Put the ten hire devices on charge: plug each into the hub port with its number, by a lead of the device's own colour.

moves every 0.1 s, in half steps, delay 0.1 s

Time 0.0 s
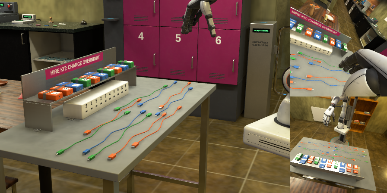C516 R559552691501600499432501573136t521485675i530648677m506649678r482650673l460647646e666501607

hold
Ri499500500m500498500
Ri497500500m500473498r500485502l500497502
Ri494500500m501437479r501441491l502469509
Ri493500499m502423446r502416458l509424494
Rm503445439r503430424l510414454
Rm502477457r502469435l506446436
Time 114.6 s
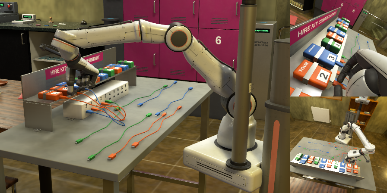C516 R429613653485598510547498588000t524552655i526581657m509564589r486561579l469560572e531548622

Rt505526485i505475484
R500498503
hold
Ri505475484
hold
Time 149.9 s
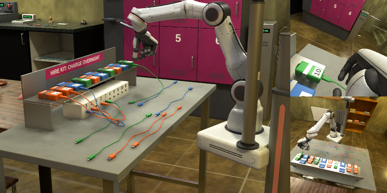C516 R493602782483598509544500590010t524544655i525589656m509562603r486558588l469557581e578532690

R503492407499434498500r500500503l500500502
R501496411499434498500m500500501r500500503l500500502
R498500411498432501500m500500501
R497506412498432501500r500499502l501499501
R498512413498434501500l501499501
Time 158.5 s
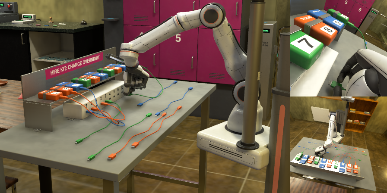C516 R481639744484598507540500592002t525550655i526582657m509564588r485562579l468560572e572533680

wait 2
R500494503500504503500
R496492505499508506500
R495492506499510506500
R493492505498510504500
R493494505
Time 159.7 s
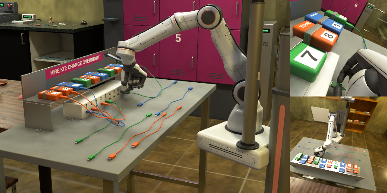C516 R477637746481598507547502588002t524550655i526582657m509564589r485562579l469559572e570534681

Rt503515492i503486492
Rt503518490i504483490
Rt502514493i503487493m500500499r500500499
Rt502511494i501489494
hold
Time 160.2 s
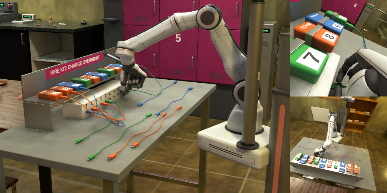C516 R476638746481598508547502588001t525550654i528582657m509564588r485562579l469559572e569535682

Rm500500501
hold
R510496497
R521496492
R523498491
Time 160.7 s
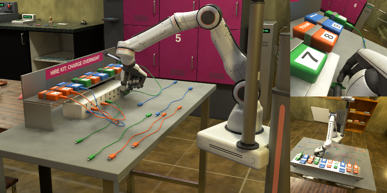C516 R477637746481598508547502588002t526550654i526582657m509564589r486562579l469559572e570534681

hold
hold
R503496500499500498500
R509490499
R515480497
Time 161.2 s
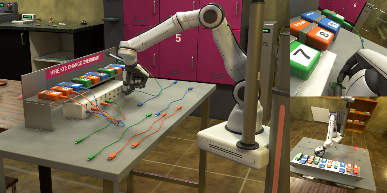C516 R480637745481598508547502588002t526550654i526582657m509564589r486562579l469559572e572533681

R525466497500498497500
R532454500
R541442510500498497500t501513494i502488493
R547434521502498496500t501512494
R551428535502496496500t501514493i502487492
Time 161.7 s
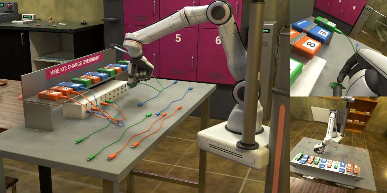C516 R488626746483598508545501589002t526550654i526582657m509564589r486562579l469559572e580529679

R551430547500496497500t501516492i503484491
R552436559499496498500t502519490i504482489
R548448564499494498500t502521489i505480488
R545486564502494499500t502524487i504477485
R539530556502496499500t502525486i505476485
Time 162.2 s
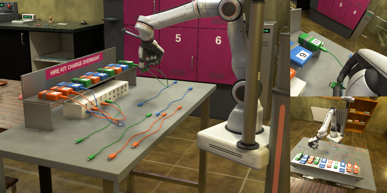C516 R500610760484598507541501591002t526550655i525582657m509564589r486562579l469559572e592526678

R525568536
R510588515
R503594500503500500500
R500588497
R502576496
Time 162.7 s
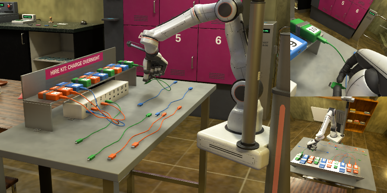C516 R505630767484599507539500592002t526550655i526582657m509564589r486562579l469559572e589527681

R502560496
R502542499
R502528499
R502514499t502523487i504478486
Rt501519490i503481489m500500498r500501499l500501499
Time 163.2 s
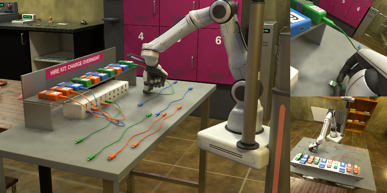C516 R505643767484598507539499592002t526550655i526582657m509564589r486562579l469559572e584529684

Rt501515492i502485491m500501497r500501498l500501498
Rm500500499l500501499
Rt501518491i503483490m500500501r499500500l501500501
Rt502520489i504481488r500499501
Rt501514493i503486492r500500501
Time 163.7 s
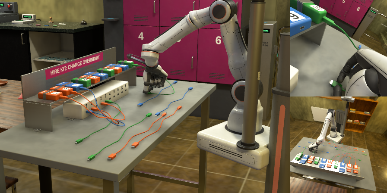C516 R505643767484598507539499592002t526550655i525582657m509564588r485562578l468560571e584529684

R503498500t500503498i500497498m500500499r500500499l500500499
R503496500t500499500i499501500
Rt500498500i499502500
R502494499t500497500i499503500
Rt500495500i499506500m500499504r500499502l501498502
